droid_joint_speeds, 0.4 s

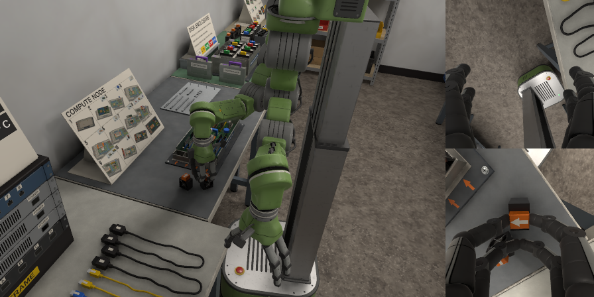R joints -59 10 23 73 130 134 62, 313 195 54, -1 0 -100, -61 79 1, 19, tips 18 -17 146, 18 17 146, -18 5 141, -18 -5 141. L joints 85 -15 76 55 68 -157 127, 115 607 179, 0 0 -100, 81 -58 0, 126, tips 18 74 147, 18 -74 147, -18 -74 147, -18 74 147. Torso joints 757. Base. Camera 157 1145 863, 8 -81 -58, -99 -12 4

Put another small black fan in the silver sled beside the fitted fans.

[0.00, -0.03, 0.12, 0.01, -0.14, 0.19, -0.14, 0.97, 0.000, -0.020, 0.014, 0.000, 0.029, 0.025, 0.000, 0.032, 0.027, 0.000, -0.032, 0.026, 0.00, 0.00, 0.00, 0.00, 0.00, 0.00, 0.00, 0.00, 0.000, 0.000, 0.000, 0.000, 0.000, 0.000, 0.000, 0.000, 0.000, 0.000, 0.000, 0.000, 0.000, 0.000, 0.000, 0.000]
